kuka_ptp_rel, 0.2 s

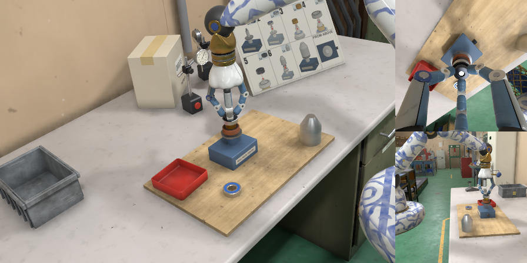R joints 30 39 28 81 -19 65 -172, 582 -114 156, 0 0 -100, -99 12 0, 23, tips 0 -21 145, 21 9 146, -12 8 144. Torso joints 475. Base. Camera 190 803 736, 40 -75 -53, -91 -40 -12

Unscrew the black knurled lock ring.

PTP_REL {A1 7.97, A2 3.77, A3 14.10, A4 0.06, A5 -10.53, A6 2.89, A7 0.65}
GRIP(8.5)
